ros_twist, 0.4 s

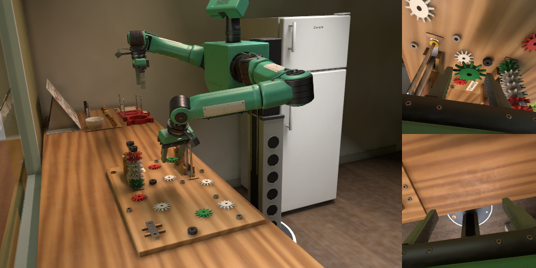R 493 -87 310, 0 0 -100, 0 -100 0, 110. L 494 461 133, 8 -44 -90, 98 19 -1, 55. Base. Camera 768 1620 580, -30 -91 -30, -94 32 -4

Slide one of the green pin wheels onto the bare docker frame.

right_twist: {linear: {x: 0.000, y: 0.000, z: 0.000}, angular: {x: 0.00, y: 0.00, z: 0.00}}
right_gripper: {position: 0.110}
left_twist: {linear: {x: -0.143, y: -0.091, z: 0.140}, angular: {x: -0.01, y: 0.00, z: -0.22}}
left_gripper: {position: 0.045}
cmd_vel: {linear: {x: 0.000, y: 0.000}, angular: {z: 0.000}}
